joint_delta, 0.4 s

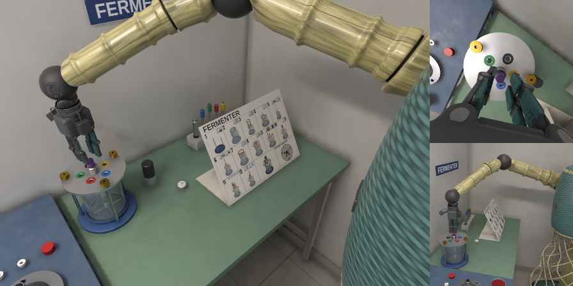R joints 109 1 45 63 -51 -65 45, 910 66 257, 0 -4 -100, -2 -100 4, 30. Torso joints 749. Base. Camera 208 408 784, 46 -66 -59, -83 -56 -2

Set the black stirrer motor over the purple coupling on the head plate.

R532550496554500502489518 T499 B500500500
